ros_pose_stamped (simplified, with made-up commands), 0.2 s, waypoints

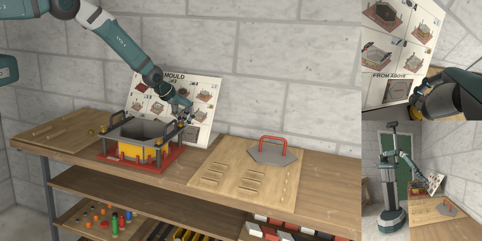R 489 599 117, -4 11 -99, 70 71 4, 0, tips 31 52 119, 30 58 125, 4 59 124. Base. Camera 987 -431 553, -41 84 -35, 89 45 3
pose: {position: {x: 0.4893, y: 0.5990, z: 0.1174}, orientation: {x: -0.379, y: -0.924, z: -0.041, w: 0.040}}
gripper: {position: 0.0000}
thumb: {thumb_x: 0.0312, thumb_y: 0.0525, thumb_z: 0.1191}
index: {index_x: 0.0304, index_y: 0.0575, index_z: 0.1245}
middle: {middle_x: 0.0042, middle_y: 0.0592, middle_z: 0.1239}
base: {forward: 0.0000, left: 0.0000, turn_left: 0.000}

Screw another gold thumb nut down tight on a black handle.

pose: {position: {x: 0.4904, y: 0.5942, z: 0.1167}, orientation: {x: -0.456, y: -0.882, z: -0.057, w: 0.103}}
thumb: {thumb_x: 0.0207, thumb_y: 0.0755, thumb_z: 0.1048}
index: {index_x: 0.0198, index_y: 0.0381, index_z: 0.1152}
middle: {middle_x: 0.0048, middle_y: 0.0504, middle_z: 0.1193}
